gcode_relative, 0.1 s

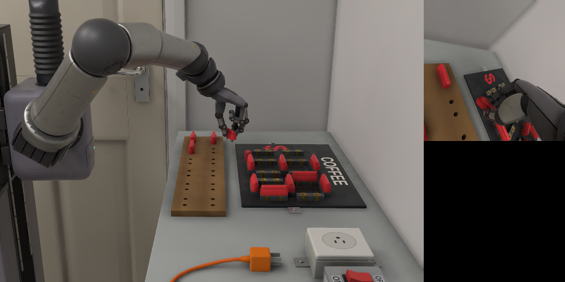R 448 -6 60, -1 0 -100, 95 32 0, 9, tips 12 27 105, 19 48 106, 5 49 105, -8 34 49. Base. Camera 364 -1133 426, 3 94 -33, 100 -3 0

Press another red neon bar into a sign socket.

G91 G1 X14.0 Y-10.6 Z-0.6 A0.1 B-0.4 C7.5 S0.0
M100 (ring) 0.0 1.0 -1.6
